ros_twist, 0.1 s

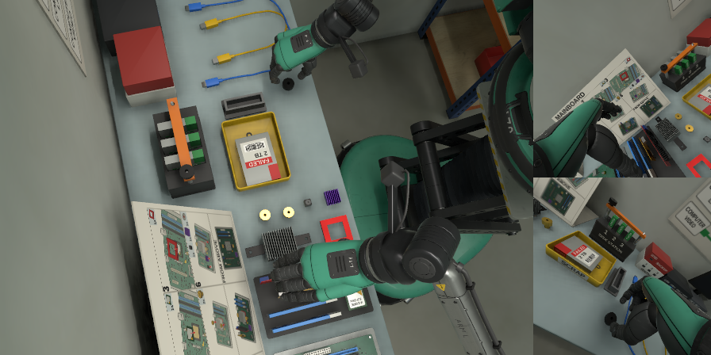R 446 -216 58, 1 0 -100, 100 9 1, 23, tips 15 20 124, 15 73 126, 7 44 74, -10 40 66, -21 40 59. L 482 185 247, 0 0 -100, -100 0 0, 96, tips 15 12 123, 21 -106 124, 4 -106 125, -12 -107 122, -28 -104 102. Base. Camera 612 240 1026, -9 -25 -96, -99 14 6

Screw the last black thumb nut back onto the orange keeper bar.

right_twist: {linear: {x: -0.008, y: -0.001, z: -0.020}, angular: {x: 0.00, y: 0.03, z: 0.04}}
right_gripper: {position: 0.023}
right_thumb: {thumb_x: 0.000, thumb_y: 0.000, thumb_z: 0.000}
right_index: {index_x: 0.000, index_y: 0.000, index_z: 0.000}
right_middle: {middle_x: 0.000, middle_y: 0.000, middle_z: 0.000}
right_ring: {ring_x: 0.000, ring_y: 0.000, ring_z: 0.000}
right_little: {little_x: 0.000, little_y: 0.000, little_z: 0.000}
left_twist: {linear: {x: 0.000, y: 0.000, z: 0.000}, angular: {x: 0.00, y: 0.00, z: 0.00}}
left_gripper: {position: 0.096}
left_thumb: {thumb_x: 0.000, thumb_y: 0.000, thumb_z: 0.000}
left_index: {index_x: 0.000, index_y: 0.000, index_z: 0.000}
left_middle: {middle_x: 0.000, middle_y: 0.000, middle_z: 0.000}
left_ring: {ring_x: 0.000, ring_y: 0.000, ring_z: 0.000}
left_little: {little_x: 0.000, little_y: 0.000, little_z: 0.000}
cmd_vel: {linear: {x: 0.000, y: 0.000}, angular: {z: 0.00}}
